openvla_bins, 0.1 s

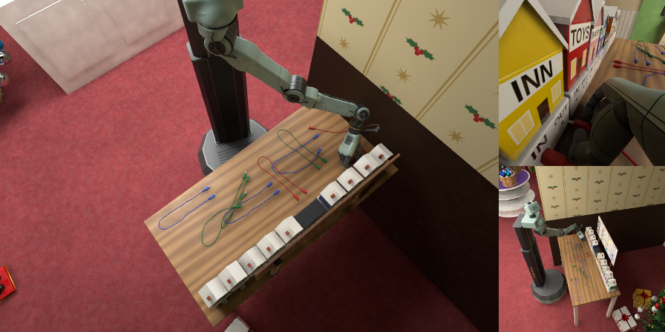R 527 -14 1594, 36 66 66, -74 63 -23, 12, tips 23 34 128, 24 78 130, 8 53 90, -13 48 80. Base. Camera 1485, -4 -38 -92

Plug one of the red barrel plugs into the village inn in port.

128 128 128 128 128 128 23 128 130 128 129 126 128 128 128 128 128 128 128 128 128 128
